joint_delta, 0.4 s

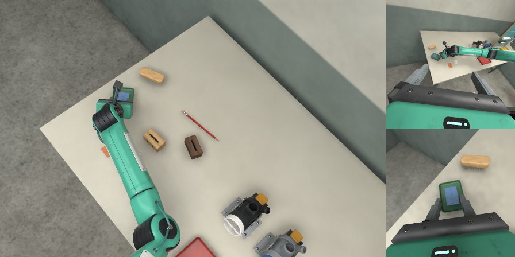R joints 50 26 -49 64 -155 55 38, 846 -288 857, 67 -7 -74, -10 -99 0, 47. L joints 72 29 -40 82 -79 79 -29, 698 80 1247, 12 -84 -52, -98 -19 9, 110. Torso joints 688. Camera 235 -424 2052, 39 -9 -92, -5 -100 8

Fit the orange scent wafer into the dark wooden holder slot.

R571565307696404694885515 L500500500499500500500500
